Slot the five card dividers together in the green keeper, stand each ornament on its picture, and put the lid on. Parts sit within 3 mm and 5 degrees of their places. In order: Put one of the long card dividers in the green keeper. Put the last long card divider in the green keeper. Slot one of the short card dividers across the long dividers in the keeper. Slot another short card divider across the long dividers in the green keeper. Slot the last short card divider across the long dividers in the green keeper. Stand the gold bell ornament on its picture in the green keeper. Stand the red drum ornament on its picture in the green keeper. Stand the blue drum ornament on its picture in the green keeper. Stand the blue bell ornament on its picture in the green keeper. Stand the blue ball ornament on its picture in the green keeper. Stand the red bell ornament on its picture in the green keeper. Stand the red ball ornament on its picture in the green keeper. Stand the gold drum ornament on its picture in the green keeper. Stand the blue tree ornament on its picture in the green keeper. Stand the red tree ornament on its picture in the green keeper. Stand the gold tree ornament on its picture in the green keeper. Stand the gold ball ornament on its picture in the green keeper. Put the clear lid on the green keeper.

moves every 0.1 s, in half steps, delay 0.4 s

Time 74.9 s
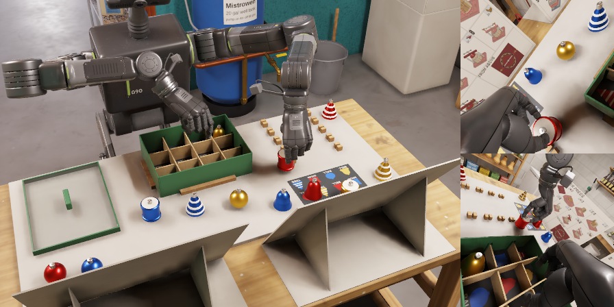C540 R478718534514599492587484453029t515516624i515577625m506543574r490541566l478540558e372672533 L540726527499596527498473596016t515476625i515434626m507456569r490460562l479460556e555682614

R436500401493510489500 L389462529500516500500m500500497r500499497l500499498
R437502403494510492500 L387482530502518501500
R439506404494510492500 L385492529502518501500m500499498r500499498l500499498e480478485
R443514412494510492500 L385496529500518500500
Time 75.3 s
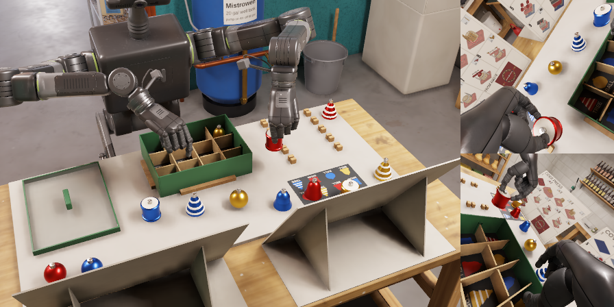C540 R466718514520597486581476447029t515516624i515577625m506543574r490540566l478539559e356679534 L527710531502596526507474596016t515476625i515434626m507456566r490459559l479460554e551675614

R453520425494508492500 L384498531500518500500
R469526454 L382498531499518502500
R486526479 L384498531499518502500e466478470
R496516494 L387500530500516500500e461474470
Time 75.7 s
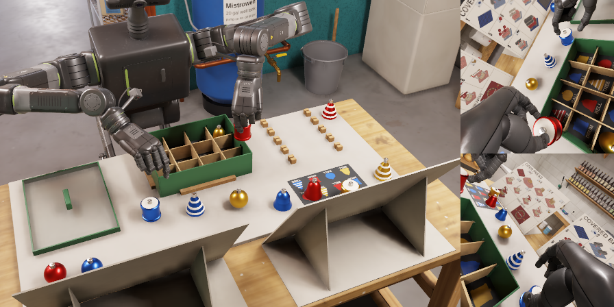C540 R455720497524595482577470444029t515516624i515577625m506543574r490540566l479539560e348684535 L508708535505596527517473595016t515476625i515434626m507456564r490458557l478459552e549672612

L387500530500516500500e453472465
L394504528502514501500e454478466
L410504525499510502500
L439510518499506502500
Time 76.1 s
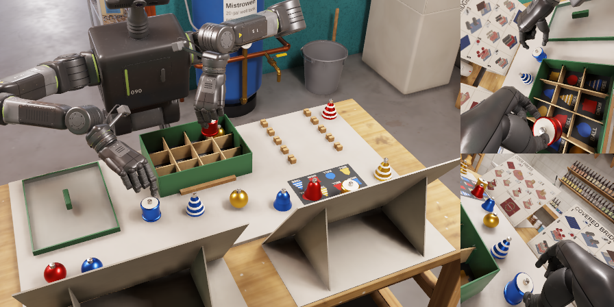C540 R450725488526594480574467442029t515516624i515577625m506543574r490540566l479539560e343690535 L482708542509596525529473592016t515476625i515434626m507455564r490458556l478459551e541666607

L467514512499504502500
hold
L499504504
hold
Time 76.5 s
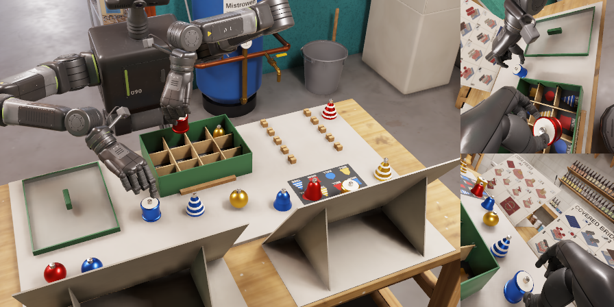C540 R449725488526594480574467442029t515516624i515577625m506543574r490540566l479539560e343690535 L464710546510596525536473589016t515476625i515434626m507455564r490458556l478459551e533662601

hold
hold
hold
R503498503 L505498504
hold
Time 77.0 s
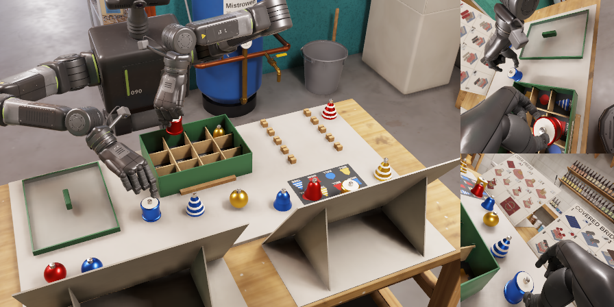C540 R450725488526594480574467442029t515516624i515577625m506543574r490540566l479539560e344690535 L462712547510596525537473589016t515476625i515434626m507455564r490458556l478459551e533663600

hold
R501496503
Re502492501
hold
L501508503
L501526503502502501500
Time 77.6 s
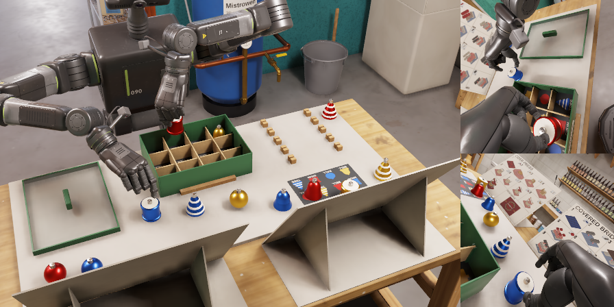C540 R450725488526594479574467442029t515516624i515577625m506543574r490540566l479539560e344690535 L463712547510596525537473589016t515476625i515434626m507455564r490458556l478459551e533663600

L502546501501502503500
L501556503
L501558503e508520490
L501552504500500500500t502490498m500500499r499499499l500499500e503516491
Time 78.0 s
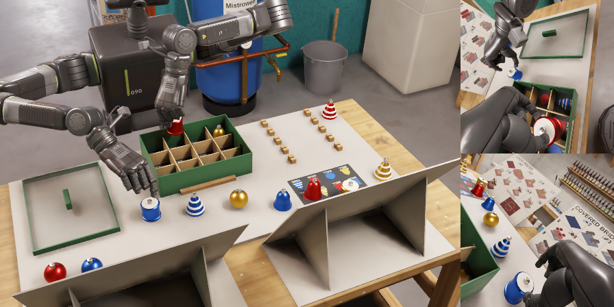C540 R450725488526594480574467442029t515516624i515577625m506543574r490540566l479539560e344689535 L463714547510596525538473589016t515476625i515434626m507455563r490458556l478459551e534664600

L501542503e503516491
L501532503e504514493
L501522503e501506496
L501518503e501506496
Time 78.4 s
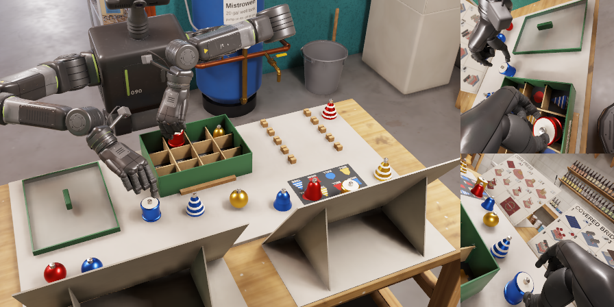C540 R450725488526594479574467442029t515516624i515577625m506543574r490540566l479539560e344689535 L463725547509596526538473588016t515476625i515434626m507455563r490458556l478459551e535668598

L501510503
hold
hold
R501514503500502500500t500505500i500495500 L501502503t500495499i500505499
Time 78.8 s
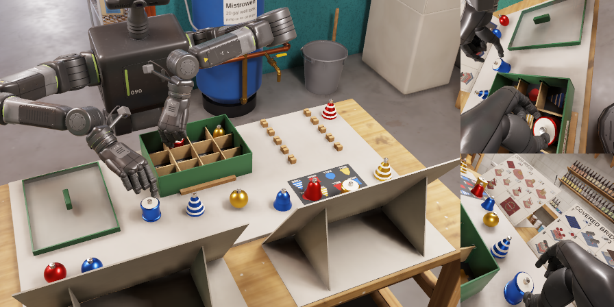C540 R450725488526594480574467442029t515516624i515577625m506543574r490540566l479539560e344689535 L463730547509596526538473588016t516476625i515434626m507455563r489457556l478458551e536669597

R501530503 Lt499500500i500500501
R501534503t500505500i500495500 Lt500501500i500499500
R501526503t500504500i500495500 L501502503t500501500i500498500
R501514503t500504500i500495500 Lt500502500i500497499
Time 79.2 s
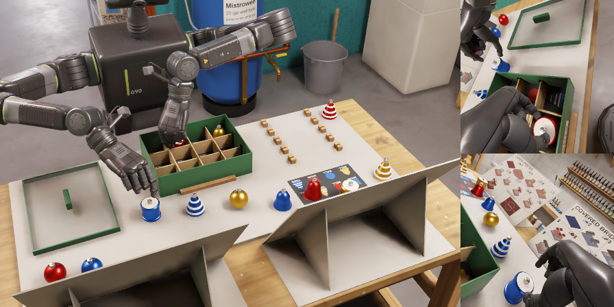C540 R450725488526594479574467442029t515517624i515577625m506543574r490540566l479539560e344689535 L463731547509596526538473588016t516476625i515434626m507455563r489457556l478458551e536670597

Rt500504500i500495500 L501496503t500502500i500496500
R501500503t500504500i500495500 L501482503t500504500i500492500m500501504r500501504l501502502
Rt500501500i500498500 L504466501t500503500i500491500m500501506r500501503l500501503
Rt500505499i500494499m500500499r500501499l500500499 L515446492497498501500t499500500i500492500m500500507r500502507l501502505
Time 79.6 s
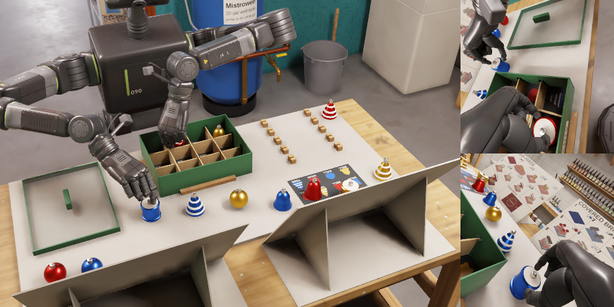C540 R450732488526594479574467441018t515523624i515570626m506543574r490540566l479539560e344692535 L463731547509596526538473588019t516479625i515434626m507455563r489457556l478458551e536670597

Rt500508498i501491497m500500497r500500497l501500497 L532438481496494501500t500498500i500498500m500500506r500501504l500501503
L559450463494490500500i500502500m500500505
R501496503t500510498i501490498m500500497r500500497l501500497 L580470449491488501500i500503500m499500504r500500502l500500502e524506523
R501482503t501510498m500500497r500500497l501500497 L591486442491486501500t500499500
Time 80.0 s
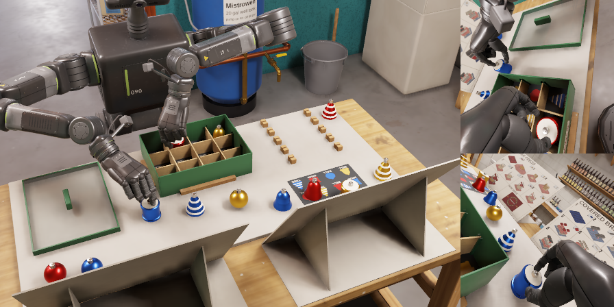C540 R450732488526594479574467441016t515524625i515568626m506543574r490540566l479539560e344692535 L463727546509596526538473588026t515482625i515426625m507456567r490458559l478459553e536669597

R503462505m500500497r500500497 L592492440489486501500m500500501r500500502
R507434511498496499500m500500497r500500497l500500498 L592496440487484500500r500500502l501500502
R514418521500494500500m500500497r500500497l500500498 L591498442487484502500
R529414539500492500500 L591496442487484502500r500500502e516518508
